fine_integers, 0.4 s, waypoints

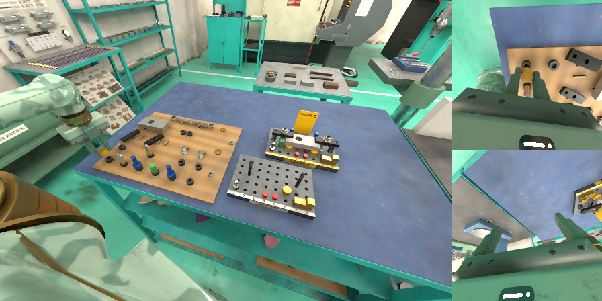R 533 -305 1059, 48 0 -87, 0 100 1, 110. L 263 616 924, 0 0 -100, 100 0 0, 25. Base. Camera 155 44 1323, 59 38 -71, 54 -84 0
53267,-30464,105947,37,26356,67,11000,26281,61555,92423,22156,22261,57,2458,0,0,0

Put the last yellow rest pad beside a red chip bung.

53288,-30495,105927,35,26359,71,11000,28501,55920,98102,22168,22258,23,0,-14,-5,0
